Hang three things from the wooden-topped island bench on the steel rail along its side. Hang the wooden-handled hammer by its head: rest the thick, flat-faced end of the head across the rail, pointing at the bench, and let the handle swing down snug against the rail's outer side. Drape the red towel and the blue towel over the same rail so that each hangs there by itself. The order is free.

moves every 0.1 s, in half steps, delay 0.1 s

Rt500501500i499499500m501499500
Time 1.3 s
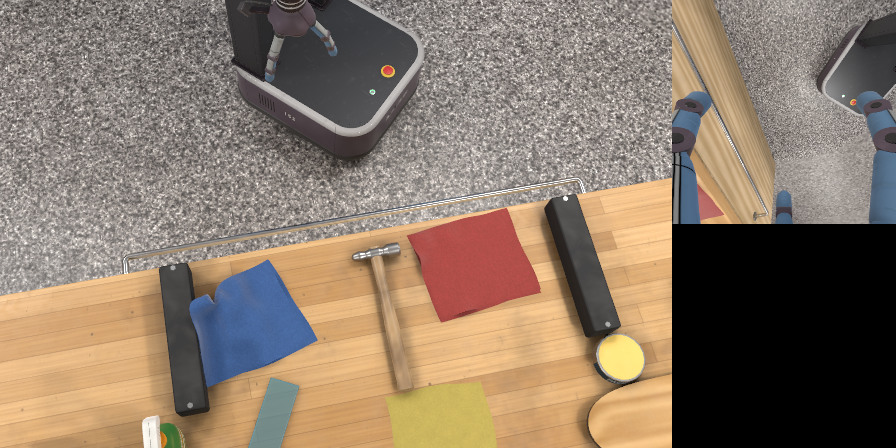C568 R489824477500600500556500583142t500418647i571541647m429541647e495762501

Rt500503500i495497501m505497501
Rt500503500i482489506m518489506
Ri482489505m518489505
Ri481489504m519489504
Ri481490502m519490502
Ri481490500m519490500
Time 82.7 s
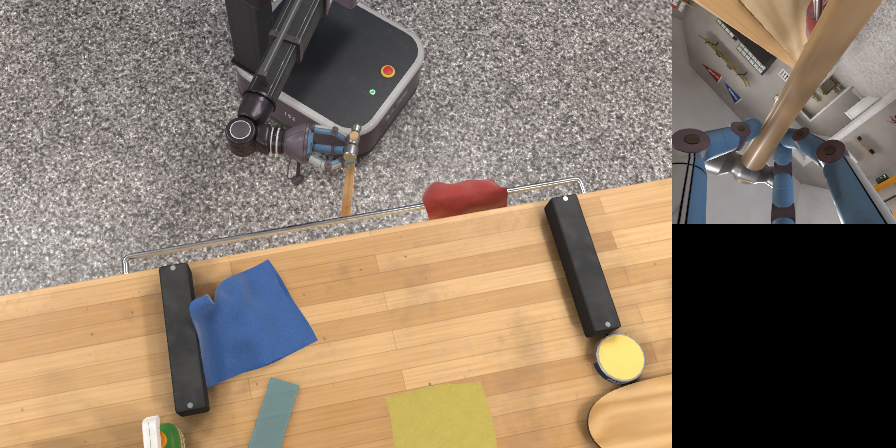C568 R520875444599498488512523597012t500468645i505501647m495501647e468877475

R500560502e500556502
R500562502e500556502
R500560502e500556502
R500558500e500556500
R500552500e500556500
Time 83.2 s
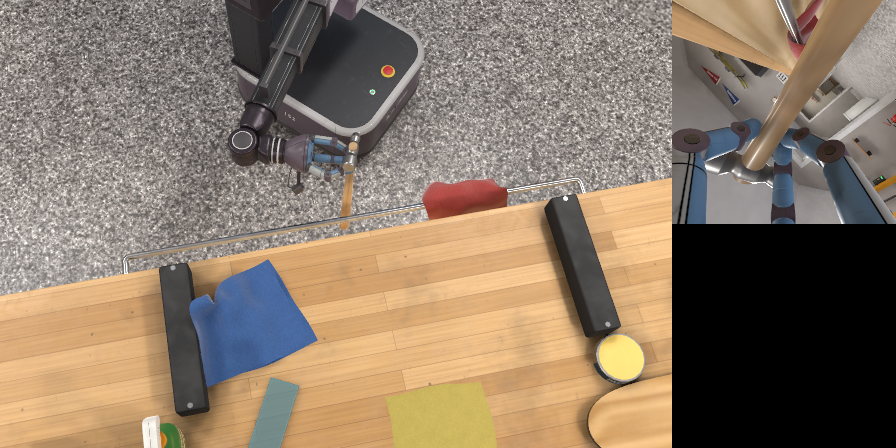C568 R520887444599498488512523597012t500468645i505501647m495501647e468890475

R502546500e502554500
R502536500e502544500
R500526500e500530500
R500516500e500518500
Re500510502
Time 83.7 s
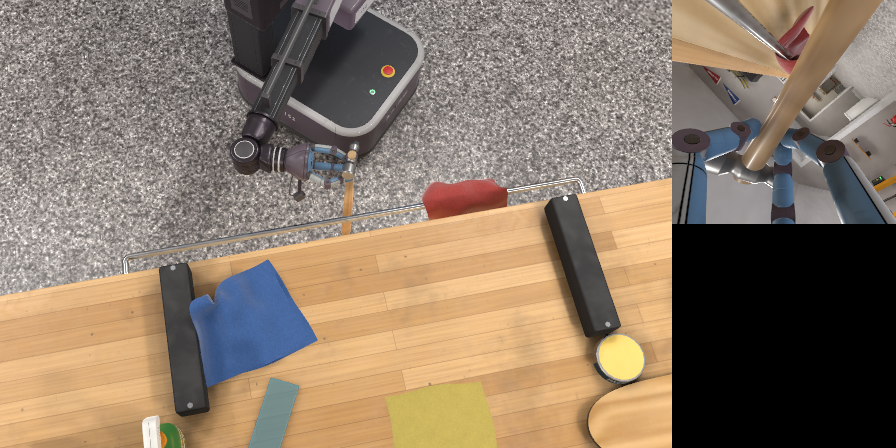C568 R520896444599496488512523597012t500468645i505501647m495501647e468899475

hold
R500500500
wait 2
R500502502
R500514502e500516502
R500530502e500532502
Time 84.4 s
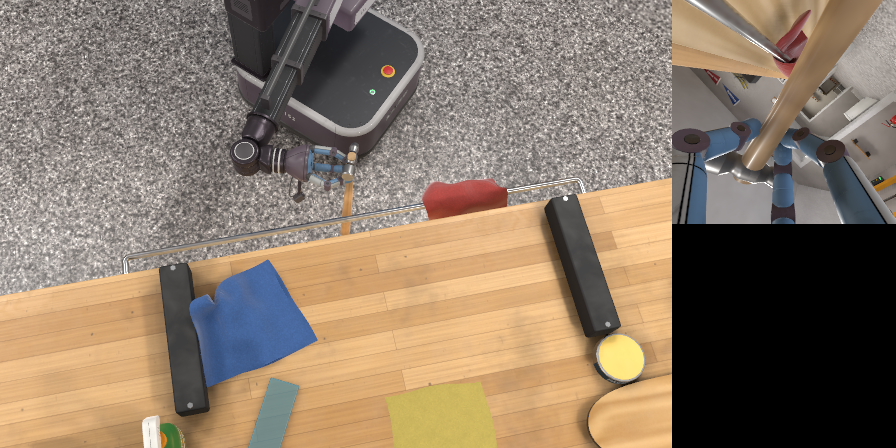C568 R520897444599497488512523597012t500468645i505501647m495501647e468899475

R500550500e500548500
R500564500e500554500
R500568500e500556500
R500564500e500556500
R500560500e500556500
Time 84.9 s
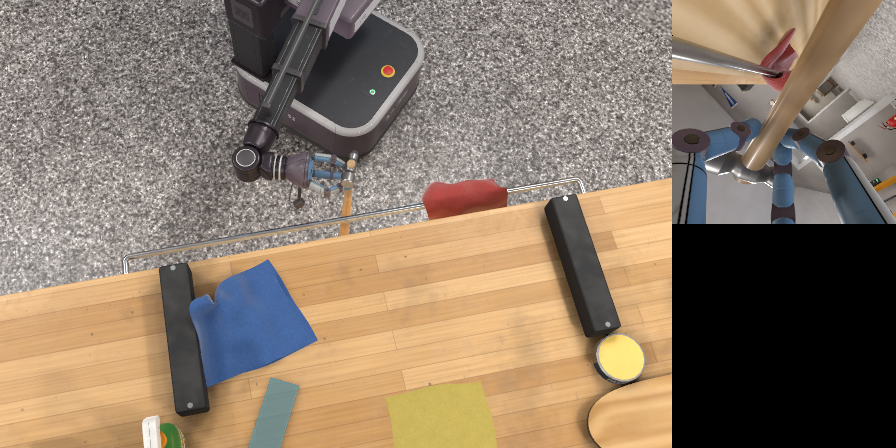C568 R520908444599498488512523597012t500468645i505501647m495501647e468908475

R500560500e500556500
R500556500e500556502
R500546500e500554502
R500530500e500538502
hold
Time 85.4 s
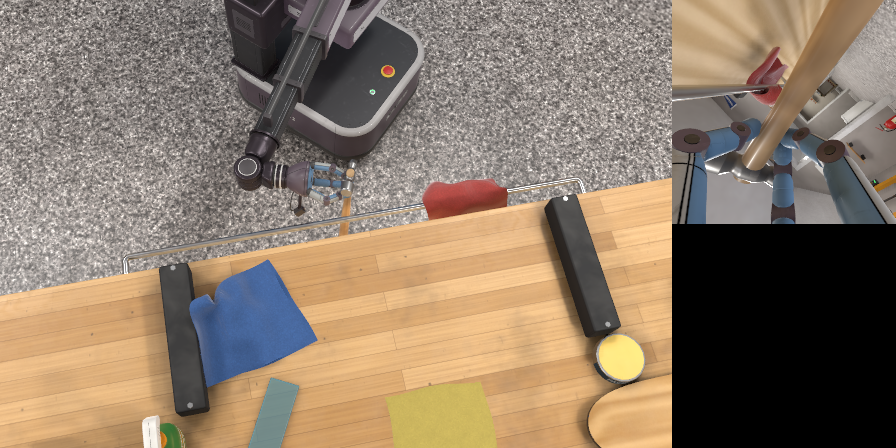C568 R520920444599496488512523597012t500468645i505501647m495501647e468922475

hold
hold
R502498496
R503498492
R506496481
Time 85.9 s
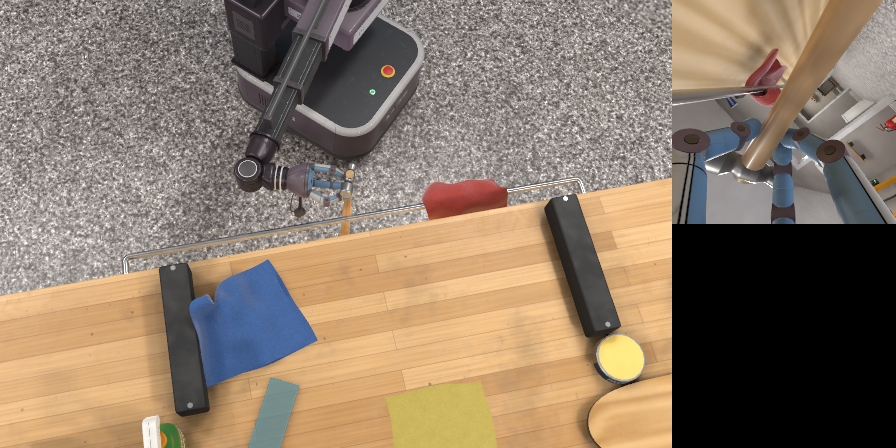C568 R521921444599496488512523597012t500468645i505501647m495501647e468923474

R508494475500500498500
R509492465
R510492459498500496500
R512490455498498496500
R512492455498496496500
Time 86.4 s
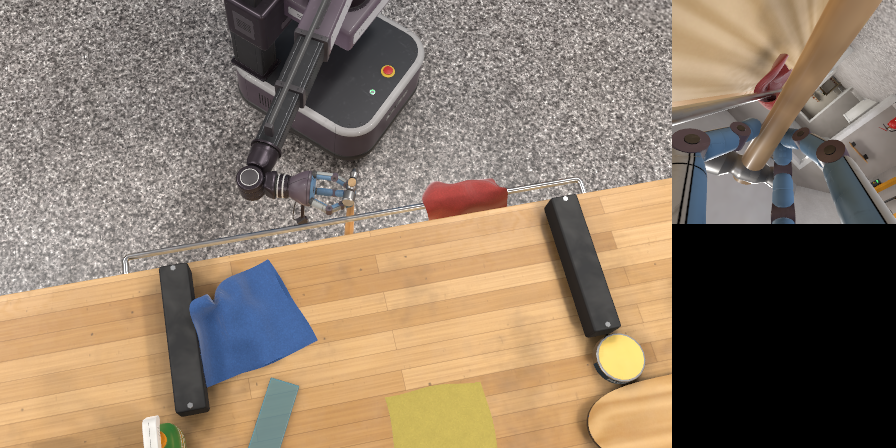C568 R522919436599494489512523596012t500468645i505501647m495501647e470923467

R510490459500496496500
R507492465
R505492473500498498500
R504494482
R503496490
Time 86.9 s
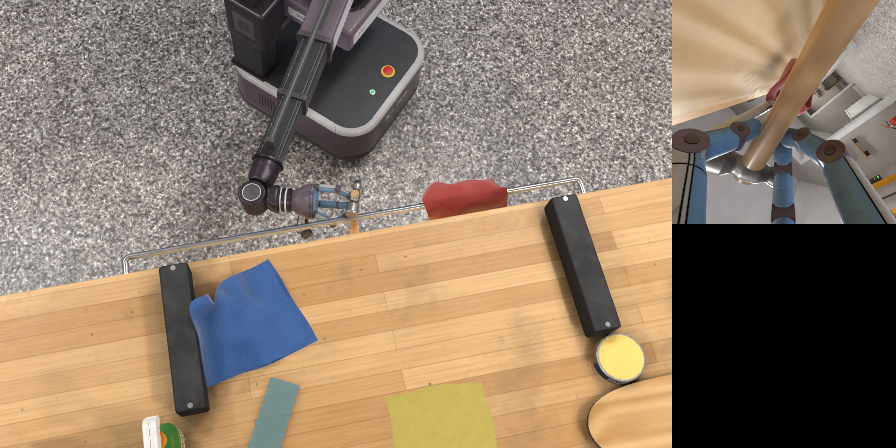C568 R524918429599492491511523597012t500468645i505501647m496501647e471923458

hold
hold
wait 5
R502500498
R502500496
R503498494
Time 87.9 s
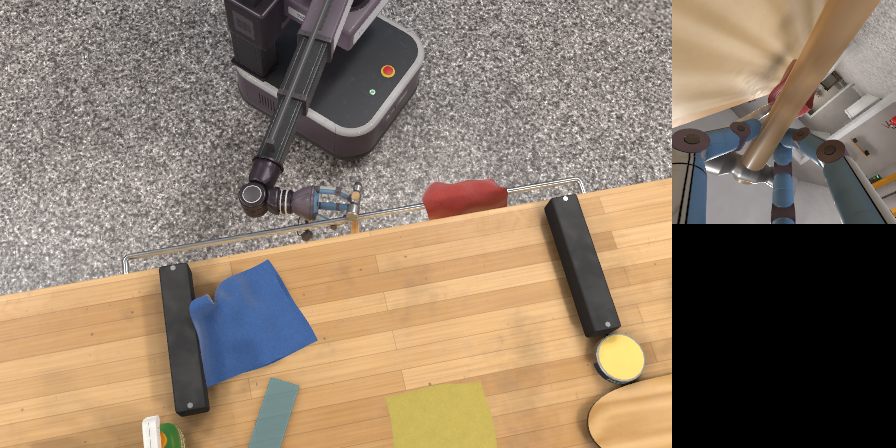C568 R524918428599492491511523597012t500468645i505501647m496501647e471923458

R501498494
R503498492500500498500
R501498492
R501498492
R501498494
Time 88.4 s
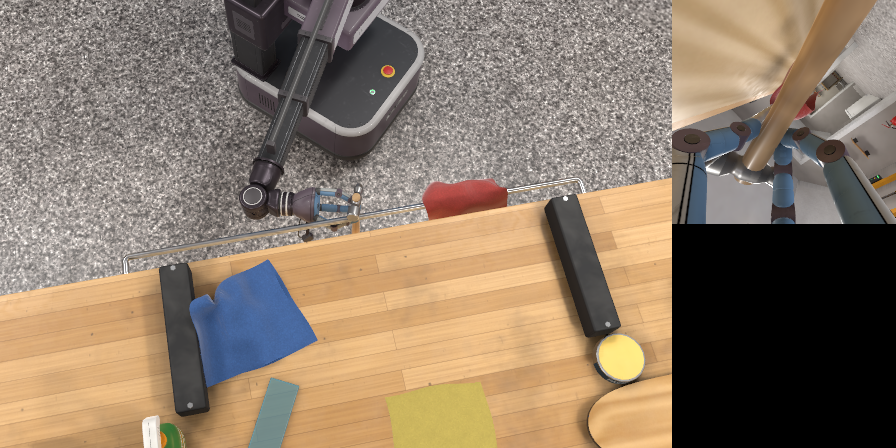C568 R525917427599492491511523597012t500468645i505501647m496501647e471923456

R501498494
R503498494500500498500
R501498492
R501498492
R501498494
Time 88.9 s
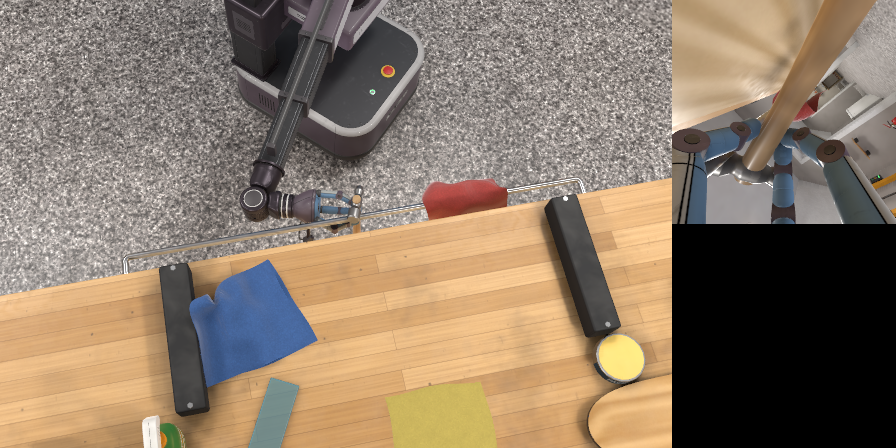C568 R525917425599491491511523597012t500468645i505501647m496501647e471923454

R503498494
R503498494500498498500
R501498494
R501498494
R501498492
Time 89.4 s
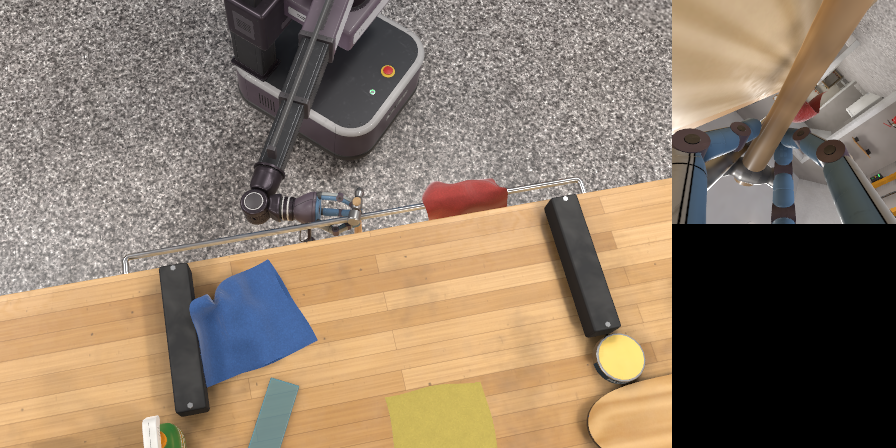C568 R525917424599491492510523597012t500468645i505501647m496502647e472923453

R500498500500500500500
hold
hold
hold
hold
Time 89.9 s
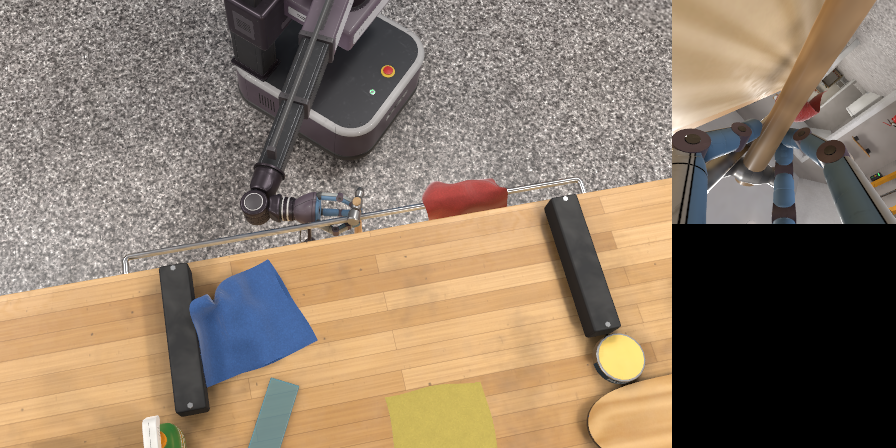C568 R525917424599490492510523597012t500469645i505502647m496502647e472923453

hold
R500502500500498502500
R498504498498496502500
R498504498498494502500
R498506496498494502500
hold
R500506496500496502500
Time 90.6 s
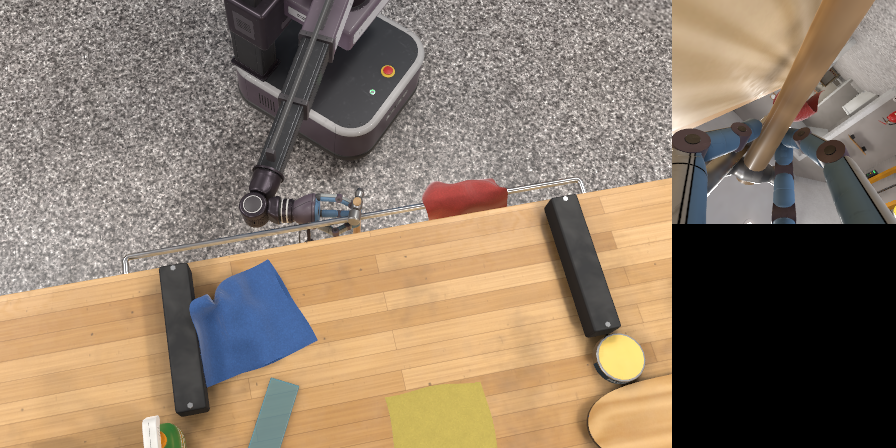C568 R525917424599491495507524597012t500469645i505502647m496502647e471922451

hold
hold
R502504498502500502500
hold
hold
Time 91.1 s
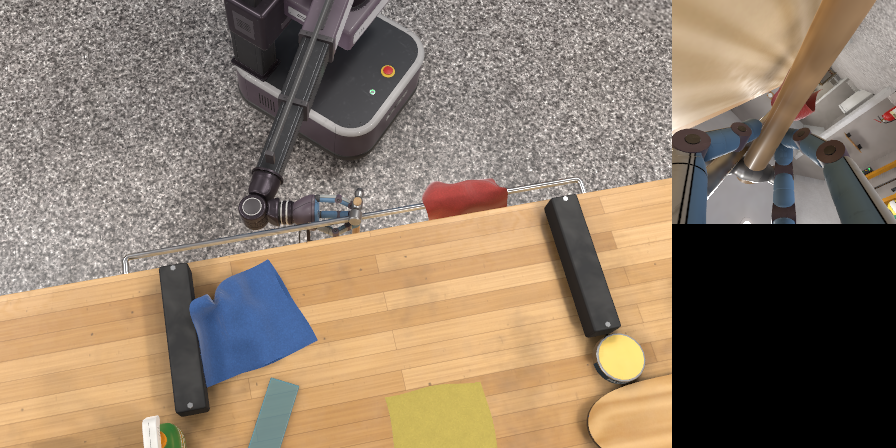C568 R525917424600492497505525597012t500469645i505502647m496502647e471922449

R502504498502498502500
R502502498502494500500
R502502498502492500500
R502500498502492500500
R502500498502494500500
R502500498502494500500
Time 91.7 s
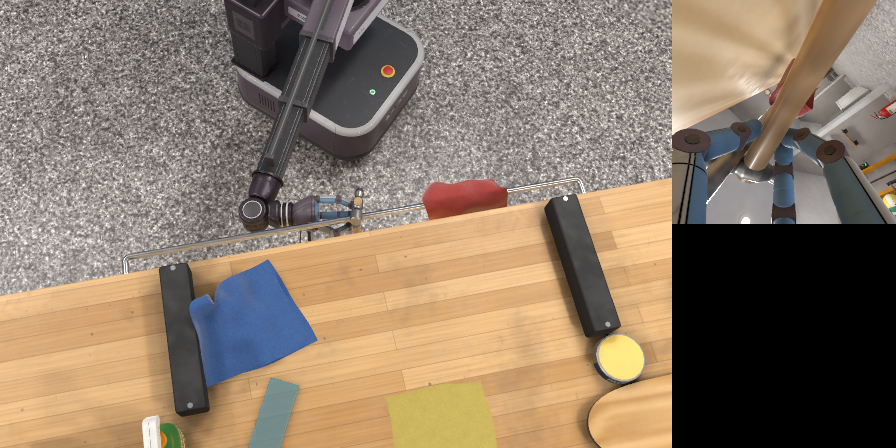C568 R525917424600492500502525597012t500469645i505501647m496502647e471923447

hold
hold
hold
Rt500488500i496499495m504498495
Rt500482499i507505500m493504500
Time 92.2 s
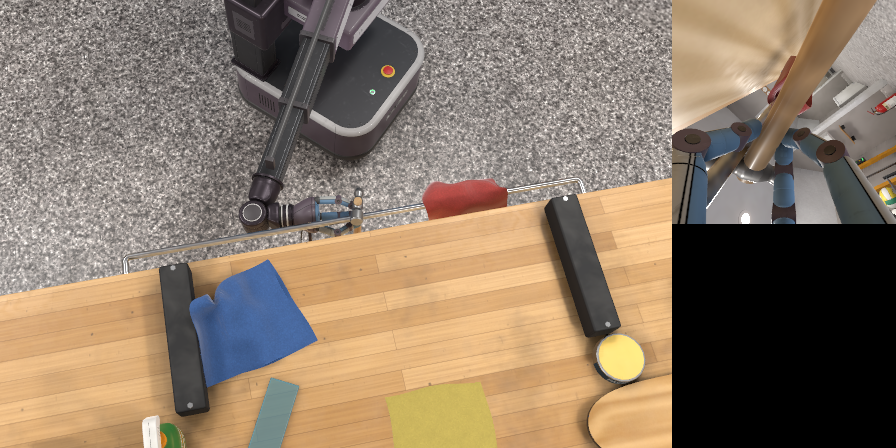C568 R525917424600492503499525597012t500469645i505502647m496502647e471923446

Rt500482499m493505500
Rt500491500i507505500m492504500
Rt500504501i508505500m492504499
Rt500508502i507505500m492504500
hold
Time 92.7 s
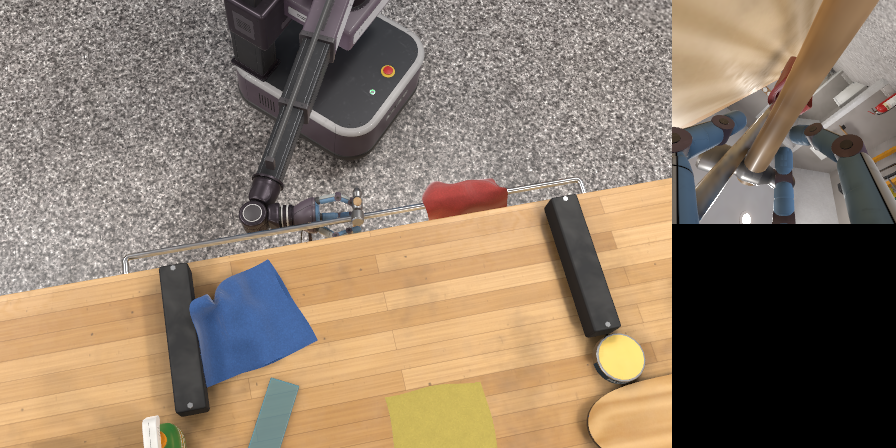C568 R525917423600492503499524597036t500454645i515508646m486508646e471923446

hold
hold
R492500499500502500500
R482500496
R469500495500504500500
R459500496500506500500
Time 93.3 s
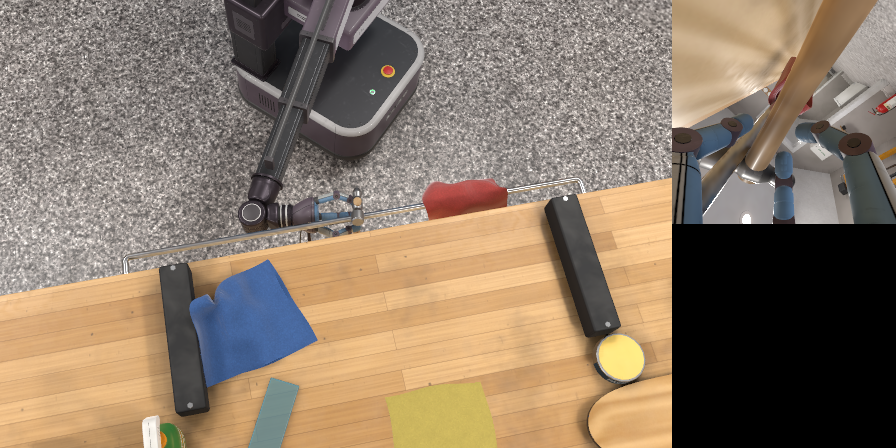C568 R524917423600492502500524597040t500459646i518511647m482510647e470923446

R448500499500508500500
R438500502500510500500
R435500510498512500500
R434500520498512500500
R441500534494514501500
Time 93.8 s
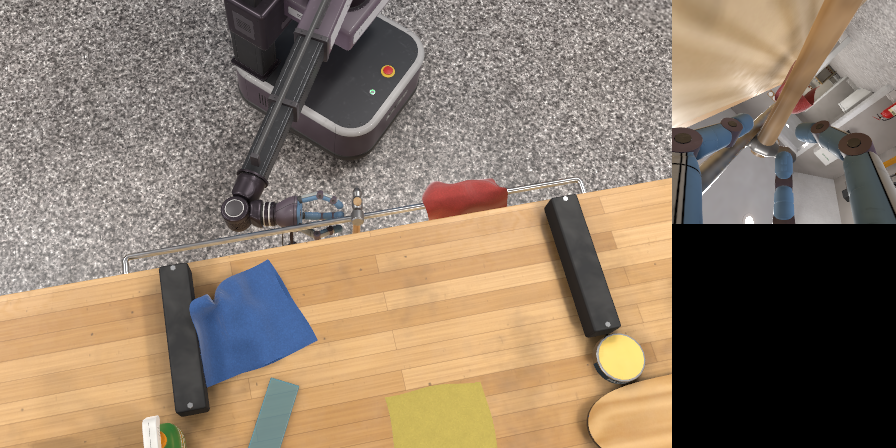C568 R511918424600492495507525597040t500459646i518511647m482510647e458923451

R448500545492516501500
R461498556490518501500
R468498563488518501500
R476498567488518501500
R482500568486518501500
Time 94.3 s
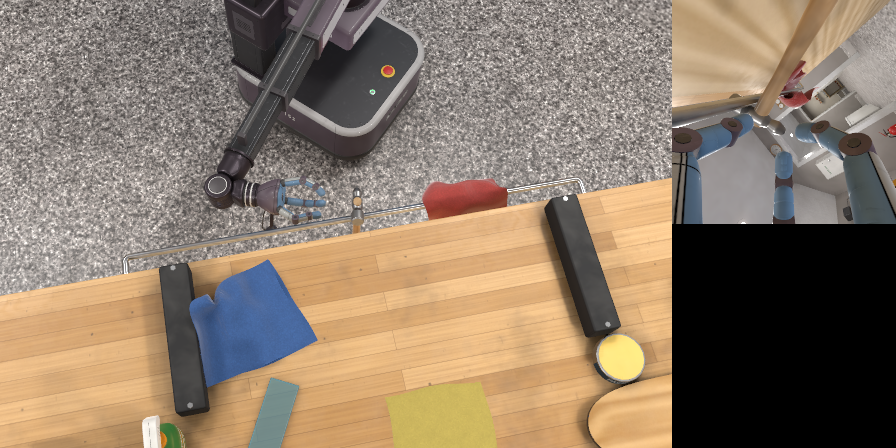C568 R501917434598492483518531593040t500459646i518511647m482510647e451923469

R490500563488516503500
R493500555490514503500
R496500543492510503500
R499500530494508501500
R500500518496504500500
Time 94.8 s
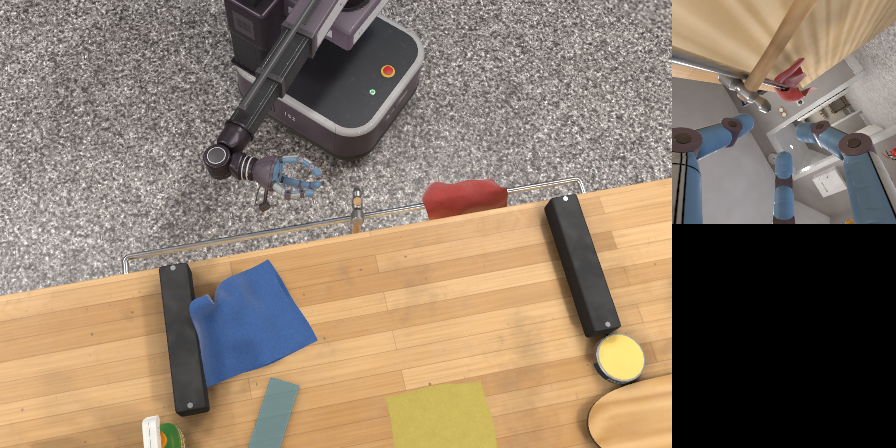C568 R499917445596492474527538589040t500459646i518511647m482510647e452923483

hold
hold
hold
Rt500489501i495497500m507496500
Rt500482501
hold
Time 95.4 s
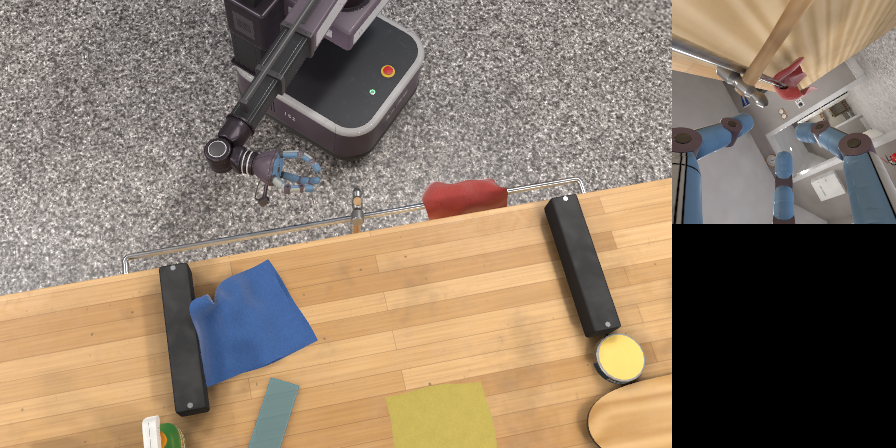C568 R499917447596492473529539587040t500457647i517510647m483510647e452923486

Rt500488501
Rt500491501m501500500
Rt500492501
Rt500492500
Rt500491499
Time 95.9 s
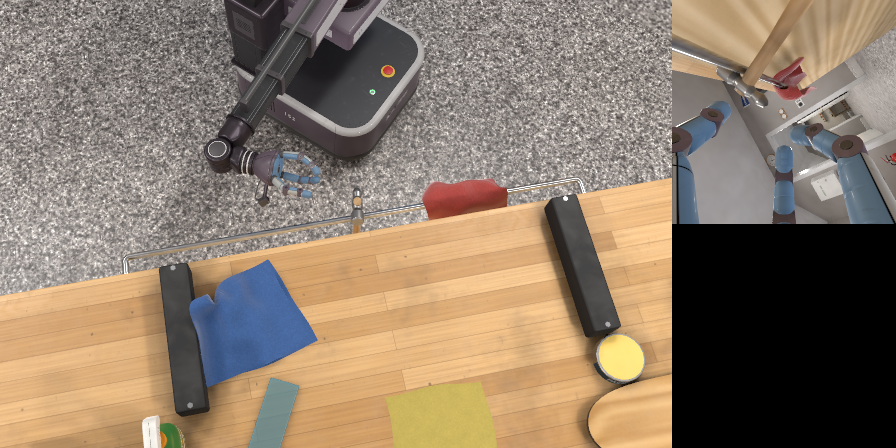C568 R499917447596492473528539587048t500434648i513508647m488507647e452923486

Rt500491499
Rt500492499
Rt500493499
Rt500494499
hold
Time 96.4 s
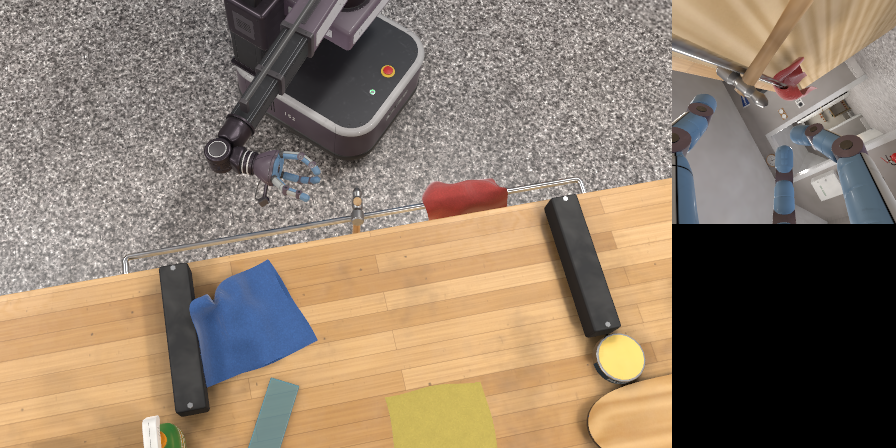C568 R499917447596492473528539587056t500421647i513508647m488507647e452923486

hold
R500496500
R500490500e500490500
R500482500e500482500
R500472500e500470500
R500464500e500464500
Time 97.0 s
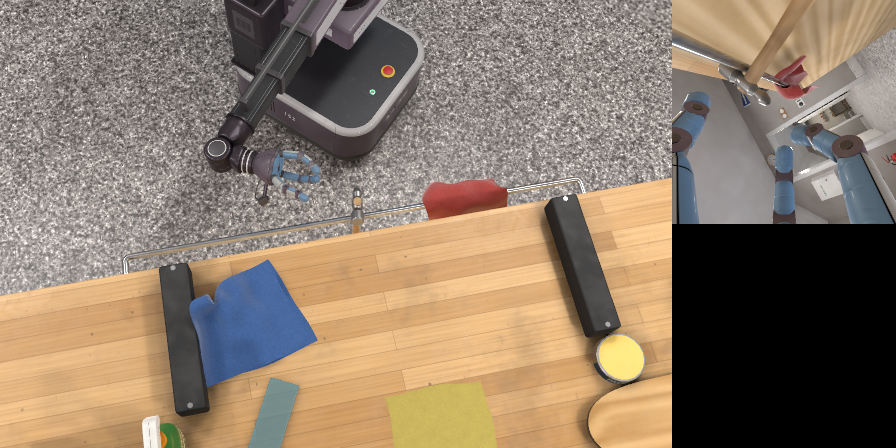C568 R499915447596491473529539587058t500418646i513508647m488507647e452920486

R500456500e500456500
R500448500e500450500
R500440500e500446500
R500434500e500444500
R500432500e500444500
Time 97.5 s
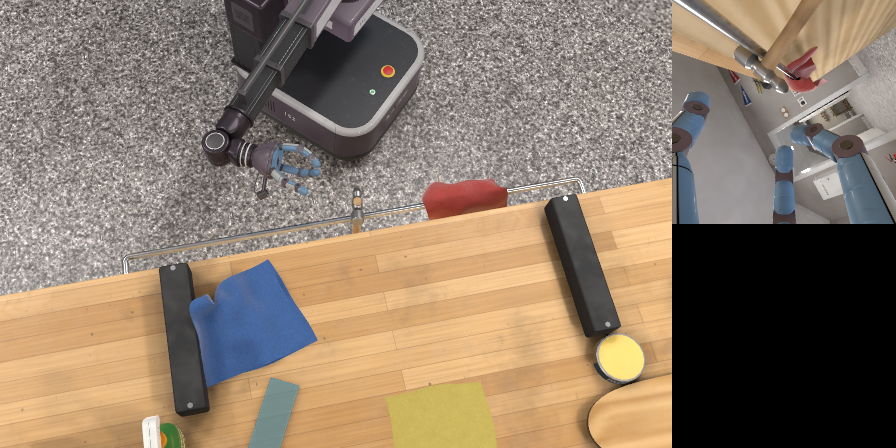C568 R499904447596491473529539587058t500418646i513508647m488507647e452909486

R500434500e500444500
R500436500e500444500
R500436500e500444500
R500438500e500444500
R500440500e500444500
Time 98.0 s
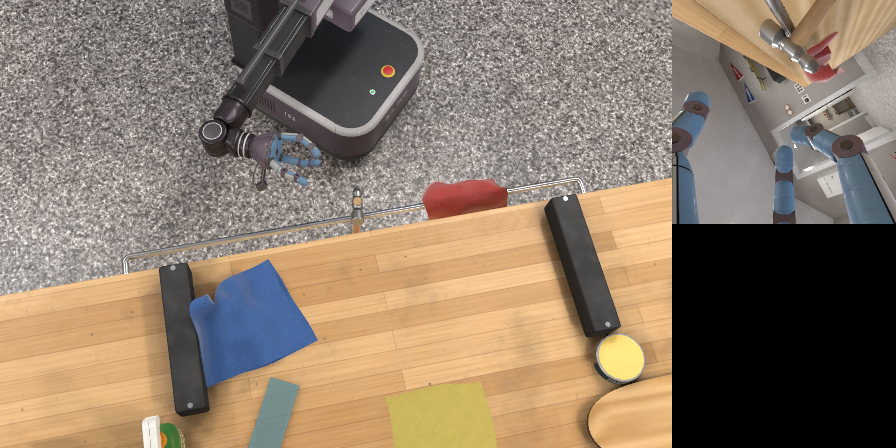C568 R499890447596489473529539587058t500418646i513508647m488507647e452897486

R500440500e500444500
R500440500e500444500
R500440500e500444500
R500438500e500444500
R500438500e500444500
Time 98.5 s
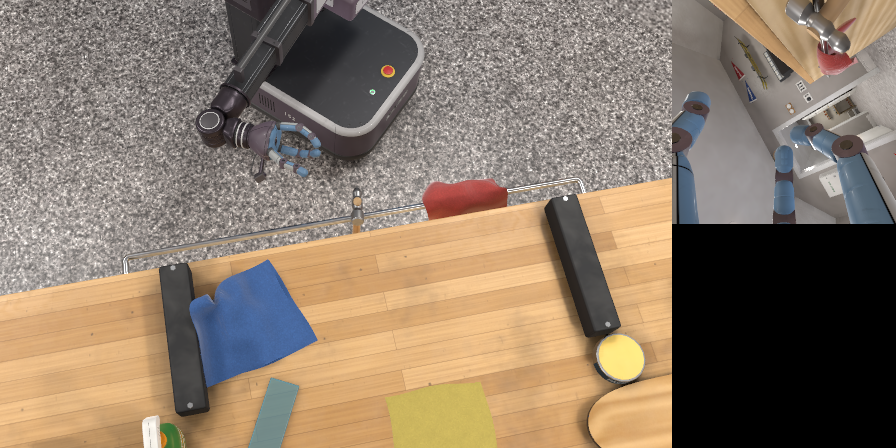C568 R499880447596490473529539587058t500418646i513508647m488507647e452887486

R500436500e500444500
R500438500e500444500
R500436500e500444500
R500440500e500444500
R500440500e500444500
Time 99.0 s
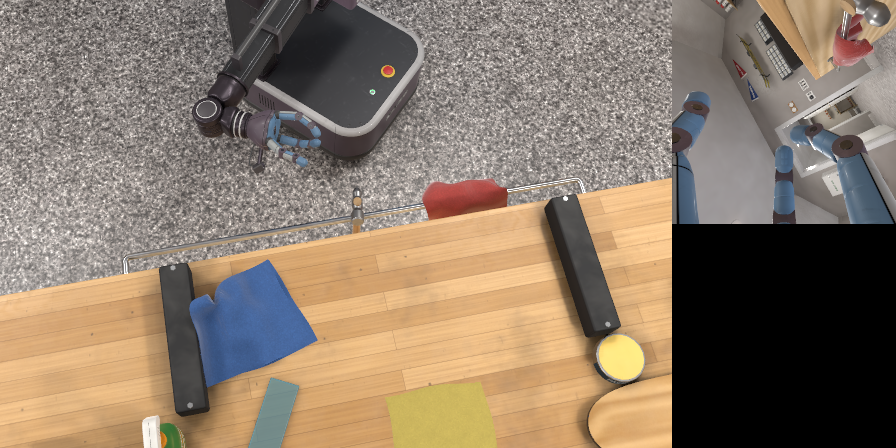C568 R499867447596489473529539587058t500418646i513508647m488507647e452874486

R500440500e500444500
R500440500e500444500
R500440500e500444500
R500436500e500444500
R500438500e500444500
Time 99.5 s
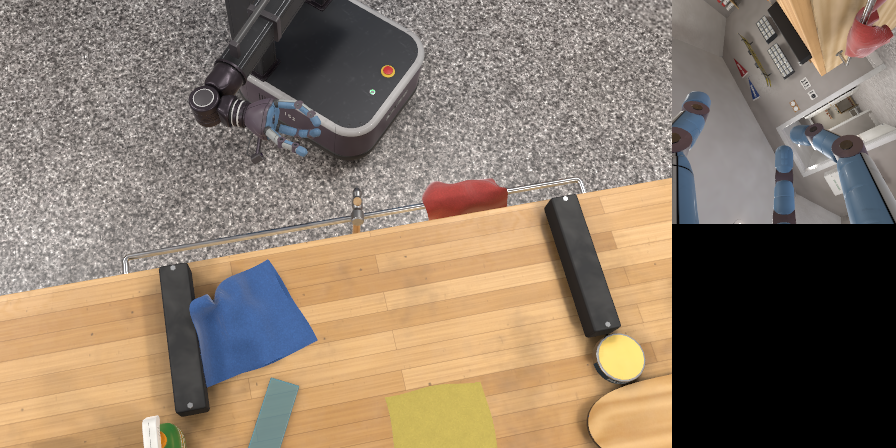C568 R499855447596490473529539587058t500418646i513508647m488507647e452862486

R500436500e500444500
R500438500e500444500
R500438500e500444500
R500440500e500444500
R500440500e500444500
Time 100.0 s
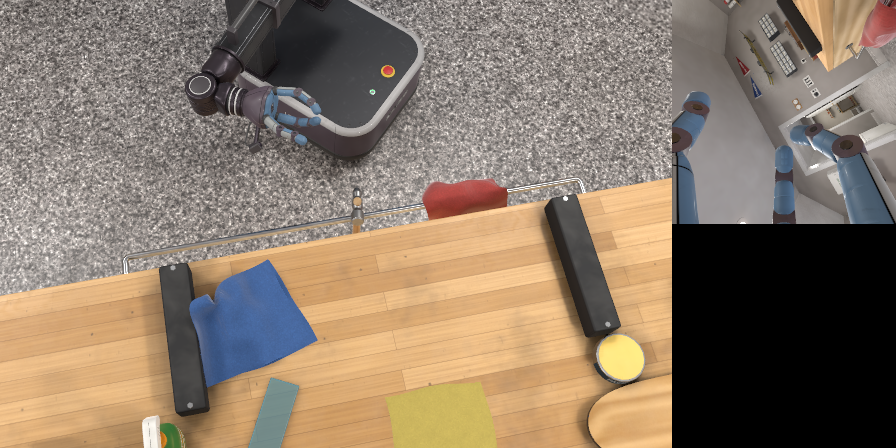C568 R499841447596490473529539587058t500418646i513508647m488507647e452847486

R500440500e500444500
R500438500e500444500
R500440500e500444500
R502444500e500444500
R502452500e500444500
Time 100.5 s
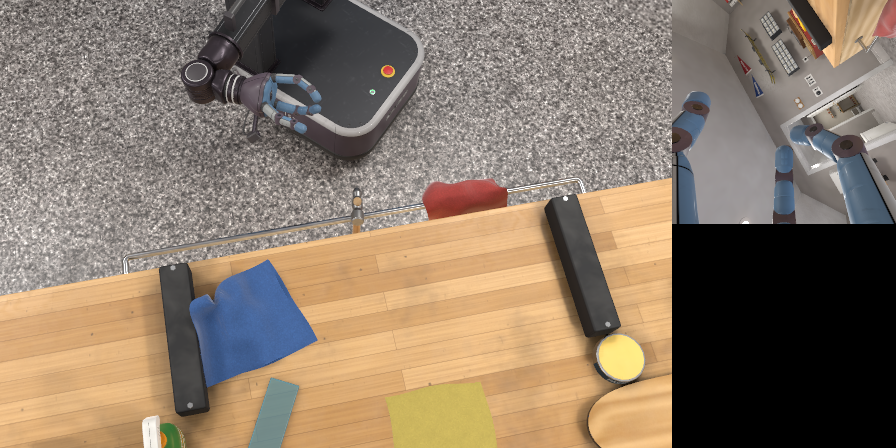C568 R499828447596490473529539587058t500418646i513508647m488507647e452834486

R500462500e500456500
R500472500e500468500
R500482500e500482500
R500490500e500490500
hold
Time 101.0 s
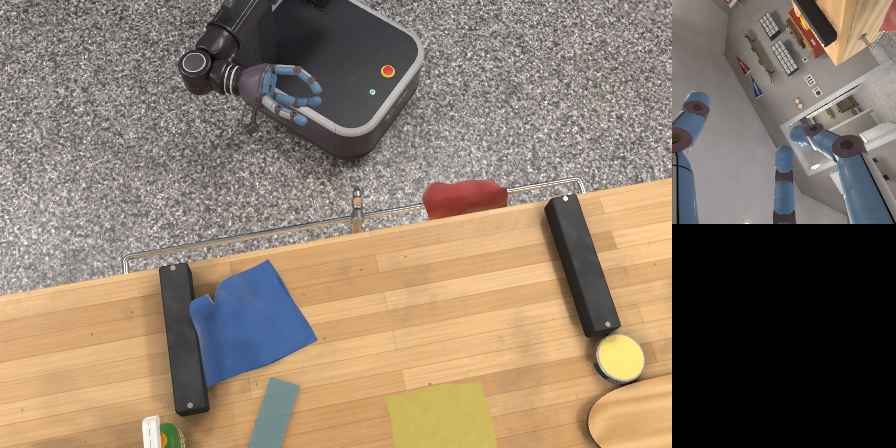C568 R499822447596491473529539587058t500418646i513508647m488507647e452828486

hold
hold
R500496500
R500486500e500486500
R500472500e500470500
R500454500e500458500
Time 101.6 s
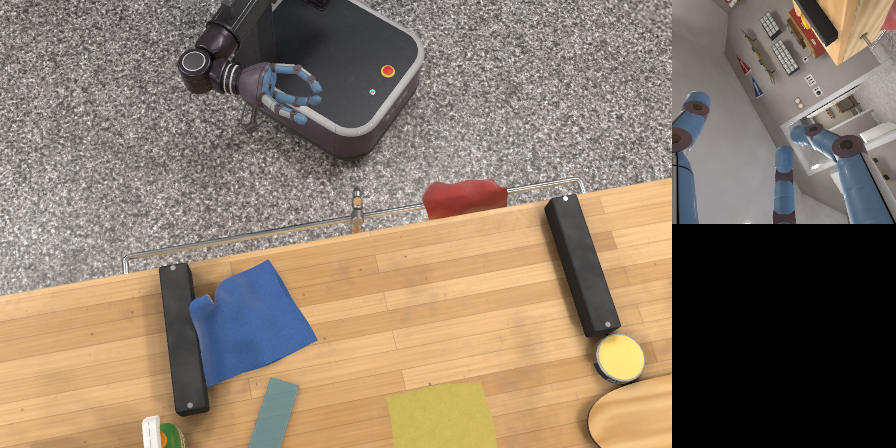C568 R499820447596491473529539587058t500418646i513508647m488507647e452826486

R500438500e502448500
R500432500e502444500
R502434500e502444500
R502434500e502444500
R500438500e500444500
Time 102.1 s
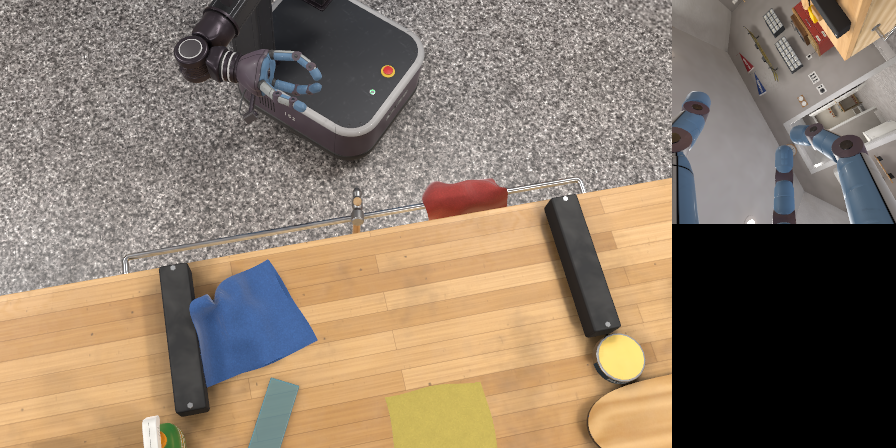C568 R499808447596490473529539587058t500418646i513508647m488507647e452814486

R500438500e500444500
R500440500e500444500
R500444500e500444500
R500454500e500446500
Re500466500
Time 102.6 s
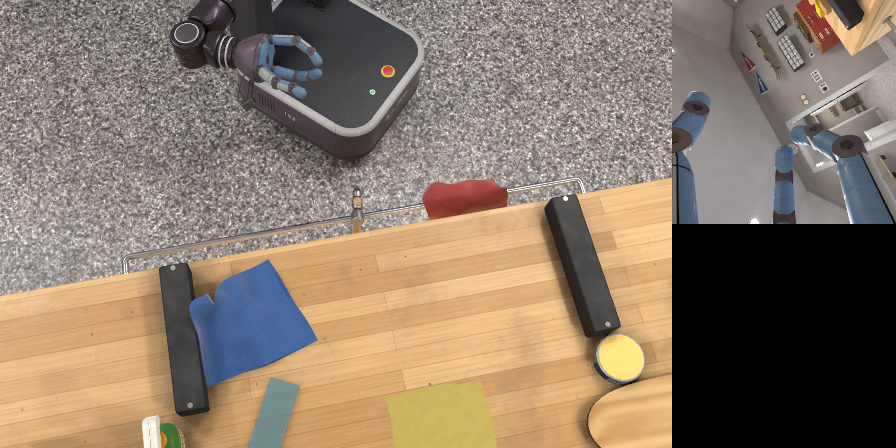C568 R499796447596491473529539587058t500418646i513508647m488507647e452801486

R500488500
hold
hold
hold
R499504494492504505500
R498508484485510509500
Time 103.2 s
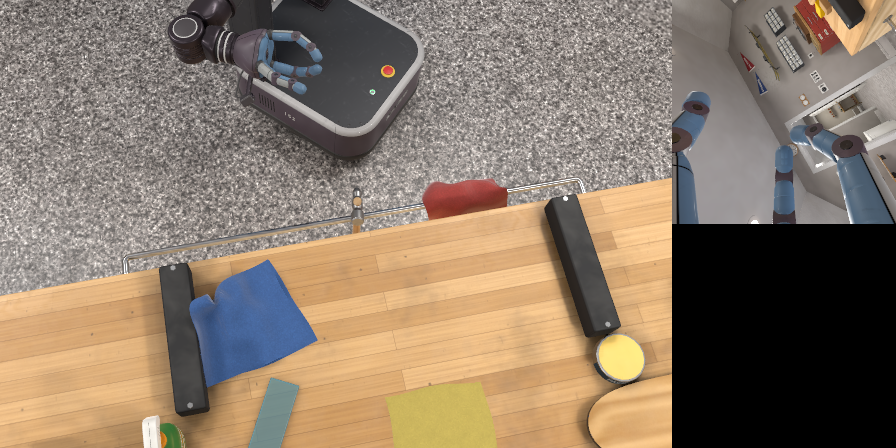C568 R499794447596491473529539587058t500418646i513508647m488507647e452800486

R497514472471516517500
R494520460462522524500
R489530445451526535500
R484536433444530544500
R479542428441528552500
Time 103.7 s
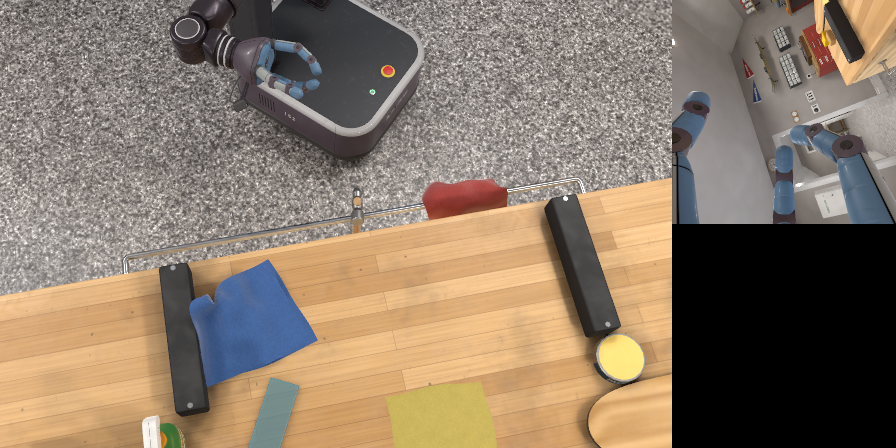C568 R498798441593497463532560573058t500418646i513508647m488507647e453800486

R477546426441526556500
R475550426444522562500
R475552424446520565500
R473554424448516569500
R470556422453512573500
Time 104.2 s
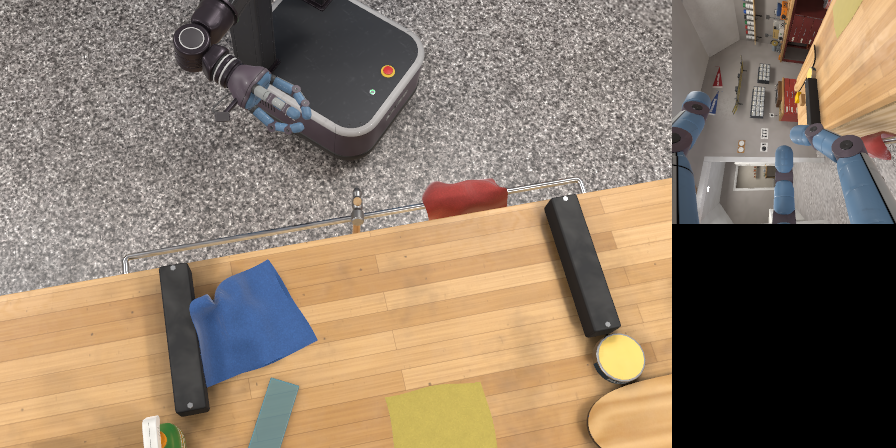C568 R492809422580516442504595531058t500418646i513508647m488507647e454800479

R466558423457506574500
R466560421461502576500
R466562421465498580500
R468564419470494581500
R468568415476488583500
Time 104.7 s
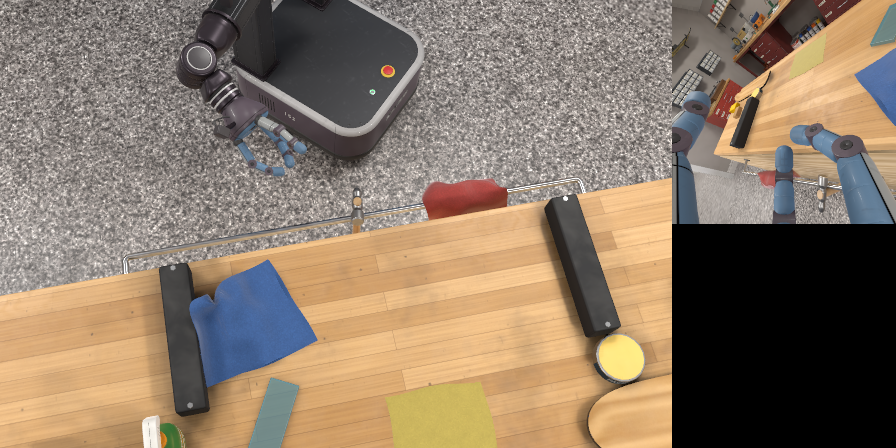C568 R485823405563537432451587502058t500418646i513508647m488507647e456800468

R465572411484484584500
R467578403496482583500
R466582397506480580500
R467578385513482573500
R466570373516484567500
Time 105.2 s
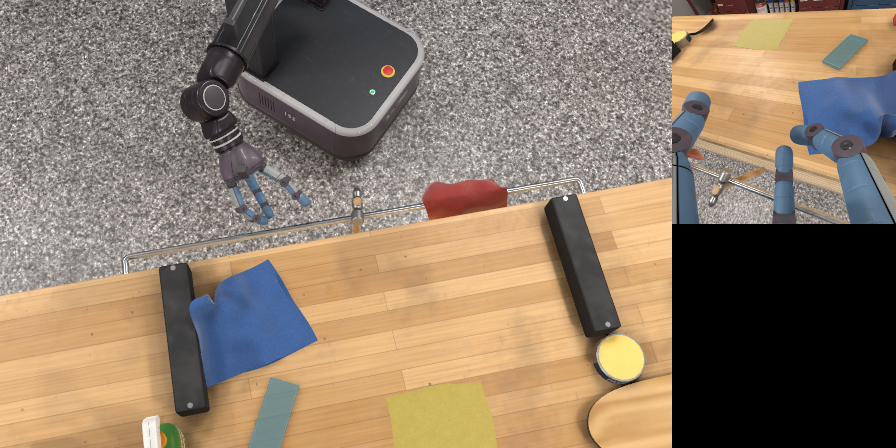C568 R477838387544562435413549489058t500418646i513508647m488507647e459799451

R469560362516486559500
R470548360517486553500
R475538370515488547500
R479526387514490539500
R486518413509492531500
